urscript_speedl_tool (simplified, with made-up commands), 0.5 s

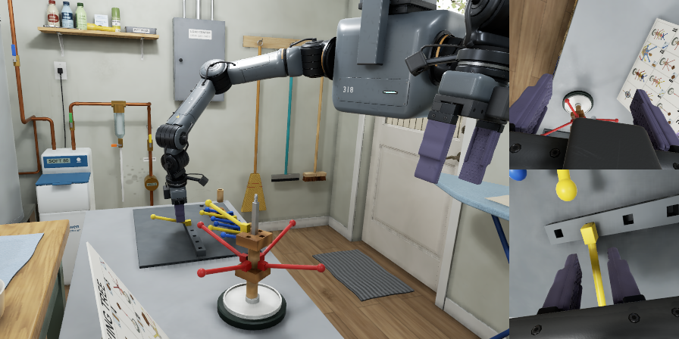R -237 479 1228, 2 98 22, 27 20 -94, 32. L 262 117 486, -16 99 -1, -84 -14 -53, 94. Base. Camera 550, 1 24 97, 100 -4 0

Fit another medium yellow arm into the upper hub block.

right: speedl(in_tool([0.000, -0.001, 0.040, 0.00, 0.00, 0.00]), a=5)
right: rq_move(167)
left: speedl(in_tool([0.000, 0.000, 0.000, 0.00, 0.00, 0.00]), a=5)
left: rq_move(0)
set_base([0.000, 0.000, 0.000])
